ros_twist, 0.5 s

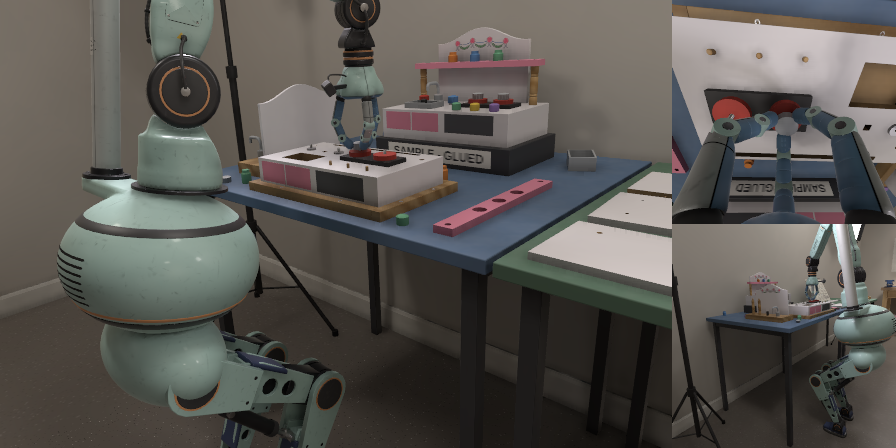R 277 -119 872, -1 3 -100, 44 90 2, 21, tips 0 -16 146, 19 9 147, -16 9 146. Base. Camera -485 -850 1060, 64 69 -32, 72 -70 -7

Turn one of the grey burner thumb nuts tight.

twist: {linear: {x: -0.005, y: -0.004, z: 0.001}, angular: {x: 0.02, y: 0.03, z: -2.13}}
gripper: {position: 0.005}
thumb: {thumb_x: 0.000, thumb_y: 0.008, thumb_z: -0.005}
index: {index_x: -0.011, index_y: -0.004, index_z: -0.009}
middle: {middle_x: 0.010, middle_y: -0.002, middle_z: -0.008}
cmd_vel: {linear: {x: 0.000, y: 0.000}, angular: {z: 0.000}}
